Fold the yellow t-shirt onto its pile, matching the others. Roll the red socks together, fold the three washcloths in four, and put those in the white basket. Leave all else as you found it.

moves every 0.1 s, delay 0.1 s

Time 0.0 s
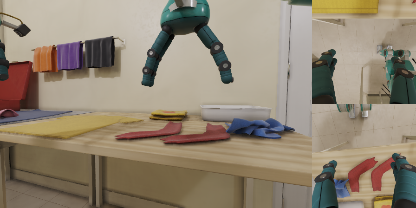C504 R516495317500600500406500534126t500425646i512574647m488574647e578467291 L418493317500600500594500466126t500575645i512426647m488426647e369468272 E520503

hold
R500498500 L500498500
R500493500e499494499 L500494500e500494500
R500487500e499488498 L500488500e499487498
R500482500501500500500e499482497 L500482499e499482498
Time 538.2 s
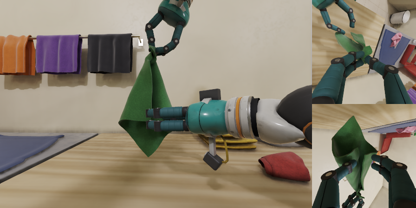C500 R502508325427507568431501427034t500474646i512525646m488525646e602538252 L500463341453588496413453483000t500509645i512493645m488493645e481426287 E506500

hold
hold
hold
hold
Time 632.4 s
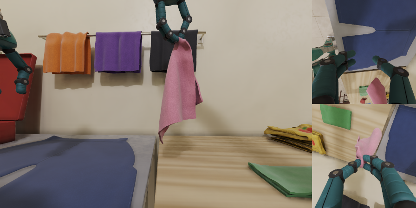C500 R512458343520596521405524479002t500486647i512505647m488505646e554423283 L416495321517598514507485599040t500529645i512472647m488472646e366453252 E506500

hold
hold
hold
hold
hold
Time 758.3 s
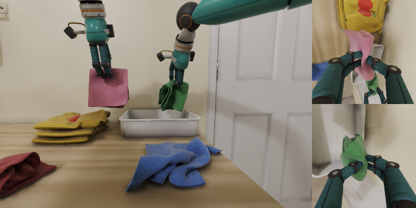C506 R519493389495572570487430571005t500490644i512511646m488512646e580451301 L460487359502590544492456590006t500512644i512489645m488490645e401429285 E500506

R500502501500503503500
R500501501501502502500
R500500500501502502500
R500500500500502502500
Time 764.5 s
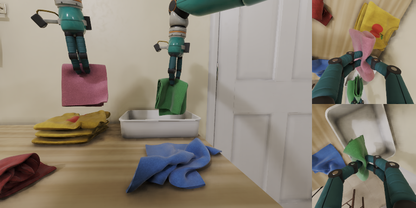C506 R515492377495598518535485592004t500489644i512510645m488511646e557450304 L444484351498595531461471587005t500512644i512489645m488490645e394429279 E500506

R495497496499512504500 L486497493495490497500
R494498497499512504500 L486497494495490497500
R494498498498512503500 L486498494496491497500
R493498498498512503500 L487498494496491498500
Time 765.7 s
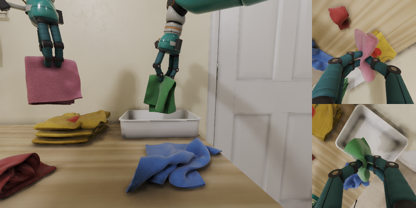C506 R506490375482597517577503564004t500489644i512510646m488511646e558450305 L428481343500599513422491562005t500511643i512489645m488489645e387430273 E500506

R490499500499509507500 L490498496499486499500
R490499500498509507500 L490499496499486499500
R490499500498508507500 L491498496499486498500
R490500500499508507500e505500499 L491499496499486498500
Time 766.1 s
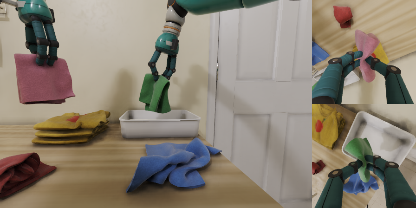C506 R502490375474595518583513554004t500489644i512510646m488511646e559451305 L424480341499599512411493545005t500511643i512489645m488489645e385431272 E500506

R490500500499509507500 L490499496499486499500
R489499500498509507500 L491498496498486499500
R489500500498509507500 L491498497498486499500
R489500500498509507500 L492499497499486499500t500488495
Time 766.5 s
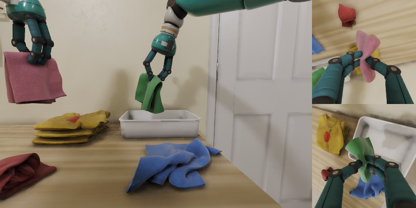C506 R497490375467592520588523542004t500489644i512510646m488511646e560452305 L419480339498600509403496525004t500511643i512489645m488489645e383432270 E500506

R490499500499508507500 L492499497499486498500
R489499500499508507500 L492499497499486498500
R488500499498509507500 L493499497499486499500
R488500499498509507500 L494499497498486499500m500511496
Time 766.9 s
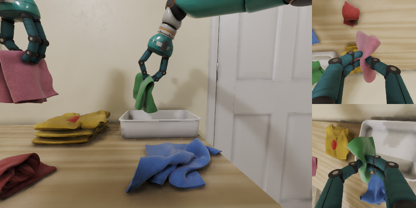C506 R492490375460589523590533530004t500489644i512510646m488511646e561453305 L416480338499600508400499503004t500511643i512489645m488489645e382432268 E500506

R489500500499508507500 L494499497498486498500
R489500500498508507500 L494500497499486498500e499497496
R488501500497507507500 L494500498499485499500t500488494i500510496e500497497
R487501501497506506500 L495499498499485499500
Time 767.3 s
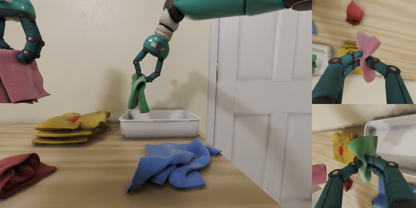C506 R486489375454585526589543517004t500489644i512509646m488511646e562455305 L413479337500600506402501482004t500511643i512490645m488489646e381432267 E500506

R487501502498506506500 L496500498499484499500
R487501502498507506500 L496500498499484500500
R488502502497507506500 L496500498499484500500e498504501
R487501503497507506500 L496500498499483499500
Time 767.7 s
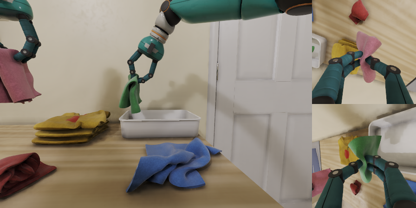C506 R480490376449581527585552506004t500489644i512509645m488511646e560457306 L411479336499600504410501456004t500511643i512490645m488489646e380432266 E500506

R486502503498507506500 L496500498499483499500
R486502503498506506500 L497500499499483500500
R487502503497506506500 L497500499499483500500
R486502504497507506500 L497500498499484500500
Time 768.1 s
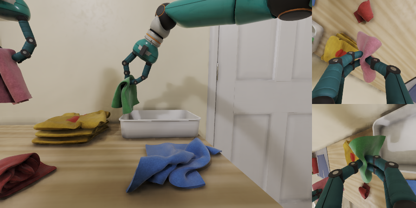C506 R474491377445578529581559497003t500490644i512509645m488511646e557459306 L410479335499600503422501437004t500511643i512490645m488489646e380433266 E500506

R486503504498507506500 L496500498499484500500
R487503503498506506500e495500500 L497500499499485499500
R488503503498506505500e492500501 L498500499499486499500
R489501504498505505500 L498500499500487500500
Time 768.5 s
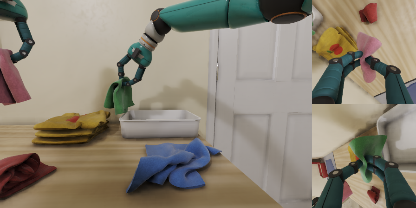C506 R469492379441574532575565487003t500490644i512509645m488511646e554460306 L408479335500600501439501421004t500511643i512490645m488489646e379433266 E500506

R489503503498504505500 L498500499500488500500
R491502503499504504500 L499499500499489500500
R492502503499504503500 L499499500499491500500
R493501502499504503500 L500500500500492500500
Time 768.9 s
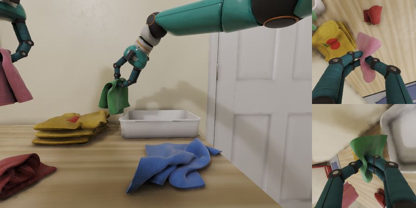C506 R464493380439571534570569481003t500490644i512509645m488511646e551462306 L408479334499600500454500411004t500511643i512490645m488489646e379433266 E500506

R494501501499503502500 L500501499500493500500
R495501501499502502500 L500500499500495500500
R496501502 L499500500500496499500
R497501501499501501500 L500500500500497499500
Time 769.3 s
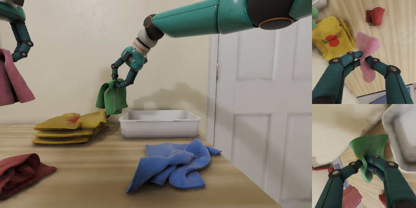C506 R461494381438570536566571477003t500490644i512509645m488511646e549463306 L408479334499600500462500407004t500511643i512490645m488489646e379433266 E500506

R497500500500501501500 L500500500500497500500
R498499500500501501500
hold
hold
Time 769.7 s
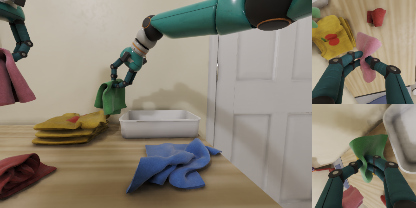C506 R461494381438569536565572476003t500490644i512509645m488511646e548463306 L408479334500600500466500406004t500511643i512490645m488489646e379433266 E500506

R500500500
hold
hold
hold
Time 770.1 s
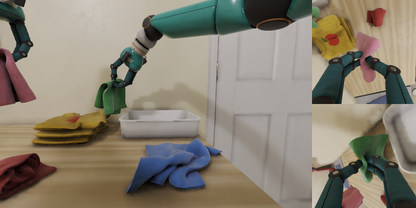C506 R460494381437569536565572476003t500490644i512509645m488511646e548463306 L408479334500600500466500406004t500511643i512490645m488489646e379433266 E500506

hold
R499501500
R498503501500499501500
R497505501
